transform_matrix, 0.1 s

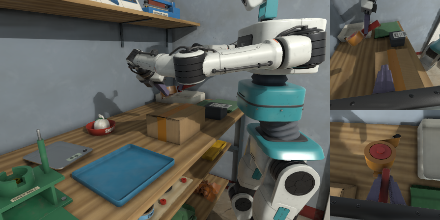R 393 -450 167, 37 -11 -92, -51 -85 -11, 22. L 461 -116 208, -37 -67 -64, -88 48 0, 0. Base. Camera 368 844 400, 10 -95 -28, -99 -10 -3
right matrix: 0.776 -0.511 0.370 0.393 -0.512 -0.853 -0.105 -0.450 0.369 -0.108 -0.923 0.167; gripper: 0.022
left matrix: -0.306 -0.878 -0.369 0.461 -0.563 0.480 -0.673 -0.116 0.768 0.002 -0.641 0.208; gripper: 0.000
base: 0.000 0.000 0.000

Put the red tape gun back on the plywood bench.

right matrix: 0.707 -0.539 0.458 0.422 -0.497 -0.839 -0.221 -0.475 0.503 -0.072 -0.861 0.146; gripper: 0.000
left matrix: -0.307 -0.877 -0.369 0.461 -0.562 0.480 -0.674 -0.116 0.768 0.001 -0.640 0.208
